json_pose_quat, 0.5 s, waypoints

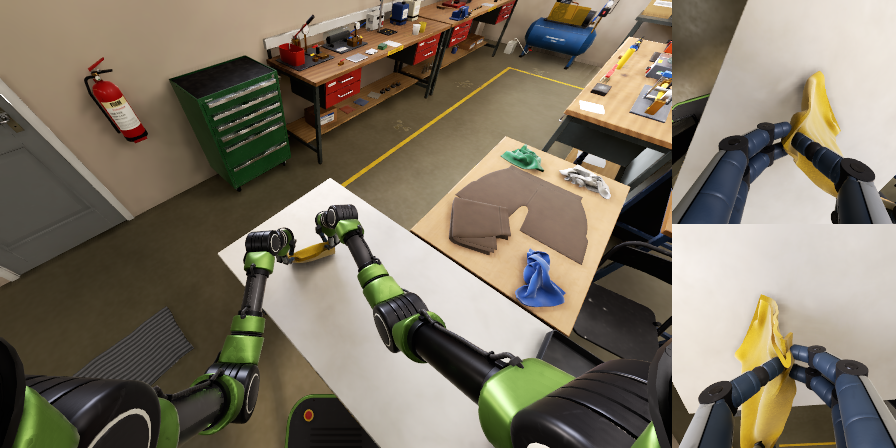R 664 37 211, 2 3 -100, -73 -68 -3, 3, tips 0 -8 140, 12 14 145, -12 11 145. L 593 171 216, 8 -3 -100, 93 -35 9, 0, tips 0 16 143, 12 -1 145, -12 1 145. Base. Head 0 52. Camera 111 1 1027, 62 0 -79, 0 -100 0
{"right": {"position": [0.664, 0.037, 0.211], "rotation": [0.018, -0.917, 0.398, -0.003], "gripper": 0.003, "thumb": [0.000, -0.008, 0.140], "index": [0.012, 0.014, 0.145], "middle": [-0.012, 0.011, 0.145]}, "left": {"position": [0.593, 0.171, 0.216], "rotation": [0.037, 0.820, 0.570, 0.026], "gripper": 0.000, "thumb": [0.000, 0.016, 0.143], "index": [0.012, -0.001, 0.145], "middle": [-0.012, 0.001, 0.145]}, "base": [0.000, 0.000, 0.000], "head": [0.001, 0.902]}

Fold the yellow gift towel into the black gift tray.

{"right": {"position": [0.664, 0.037, 0.220], "rotation": [0.018, -0.917, 0.398, -0.004], "gripper": 0.000, "thumb": [0.000, 0.010, 0.130], "index": [0.012, -0.007, 0.136], "middle": [-0.012, -0.007, 0.136]}, "left": {"position": [0.593, 0.171, 0.225], "thumb": [0.000, -0.011, 0.129], "index": [0.012, 0.020, 0.132], "middle": [-0.012, 0.021, 0.132]}, "head": [0.000, 0.903]}
